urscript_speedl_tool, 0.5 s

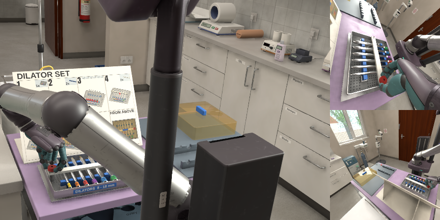R -284 622 1066, 0 100 1, 98 0 -18, 19, tips 15 30 124, 24 63 126, 6 64 125, -10 43 56, -22 42 51. Base. Camera 679, 3 36 93, 100 -8 0

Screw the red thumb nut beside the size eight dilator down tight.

speedl(in_tool([-0.003, -0.001, -0.003, 0.00, 0.00, -1.52]), a=5)
rq_move(160)
set_thumb([-0.003, -0.029, 0.003])
set_index([0.002, 0.031, 0.001])
set_middle([0.000, 0.023, 0.002])
set_ring([0.000, -0.003, 0.005])
set_little([-0.001, 0.002, 0.004])
set_base([0.000, 0.000, 0.000])
